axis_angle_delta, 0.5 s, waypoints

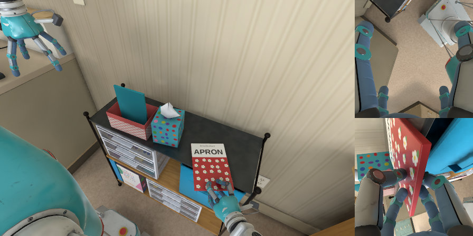R 393 -406 747, 70 62 -37, -66 35 -66, 22, tips 0 -22 123, 10 0 124, 0 14 123, -22 0 123. L 343 177 1101, 0 0 -100, 0 -100 0, 126, tips 0 73 123, 73 0 123, 0 -73 123, -73 0 123. Camera 90 -397 1359, 64 31 -71, 45 -89 2

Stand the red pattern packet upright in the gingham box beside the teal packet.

right position: 0.0 0.0 0.0; gripper: 1.5; thumb: 0.0 0.1 0.0; index: -0.4 0.0 -0.1; middle: 0.0 -0.7 0.0; ring: 0.1 0.0 0.0
left position: 0.0 0.0 0.0
